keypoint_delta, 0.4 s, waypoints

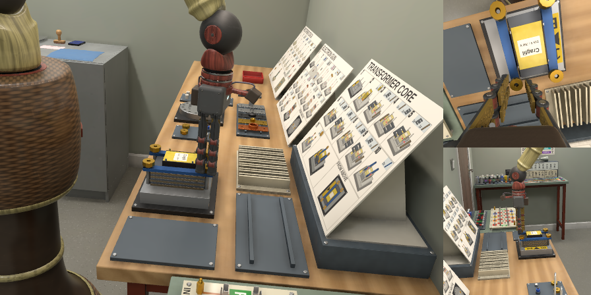R 7 397 809, -1 100 0, 22 0 98, 32. Base. Camera 498, 4 41 91, 100 -9 0

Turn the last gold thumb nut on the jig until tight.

R500490499526501501473501500 B500500500
